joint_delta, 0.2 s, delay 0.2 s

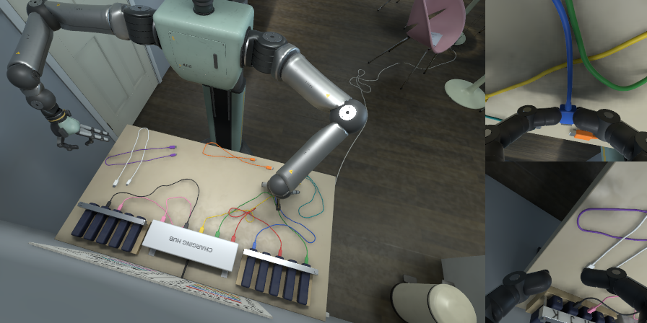R joints 104 84 -110 110 -70 3 -14, 466 -435 139, 19 16 -97, -65 76 0, 26, tips 0 -23 129, 23 101 130, 0 21 130, -23 103 129. L joints 98 57 -132 100 -73 15 -130, 356 394 22, -42 -1 -91, 17 -98 -7, 10, tips 0 15 130, 23 -101 130, 0 -12 131, -23 -102 130. Torso joints 769. Base. Camera 768 305 966, -46 -8 -89, -26 96 5

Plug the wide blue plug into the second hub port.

R500500500500500500500499t500500500i500502499m500500500r500500500 L548513512514448522493490t500481486i500499499m500527479r500500500 B500500500
